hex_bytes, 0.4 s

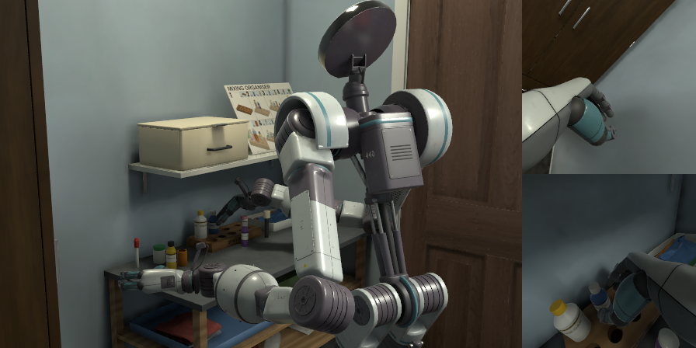R -161 624 2301, -71 70 4, 4 -2 100, 53, tips 22 21 153, 30 95 154, 6 95 155. L -380 620 1647, -77 18 62, 64 8 77, 22, tips 21 -37 154, 30 -80 155, 6 -79 155. Base. Camera 718, 0 19 98, 100 0 0

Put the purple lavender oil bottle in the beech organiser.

77C7796426FE7E28F88C1800800800800800800800800800800800800800800800D05800800800800800800800800800800800800
